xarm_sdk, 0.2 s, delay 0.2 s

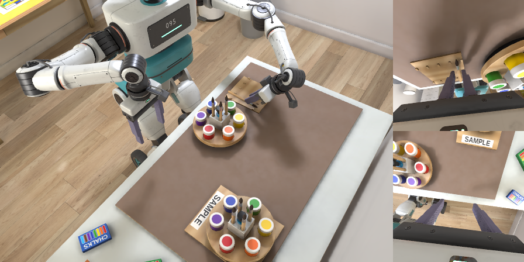R 390 -320 961, 0 0 -100, 14 -99 0, 90. L 454 118 811, -61 -4 -79, 7 -100 0, 21. Base. Camera 1003 -636 1790, -47 39 -79, 70 72 -6
right.set_servo_cartesian([389.7, -320.2, 961.5, 180.0, 0.1, 8.3])
right.set_gripper_position(599)
left.set_servo_cartesian([454.2, 118.0, 810.9, -179.7, 37.9, 4.3])
left.set_gripper_position(141)
base.move(0.0, 0.0, 0.0)

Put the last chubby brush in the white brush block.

right.set_servo_cartesian([389.8, -320.2, 961.3, 180.0, 0.1, 8.3])
left.set_servo_cartesian([455.4, 117.3, 795.0, -179.7, 37.9, 4.3])
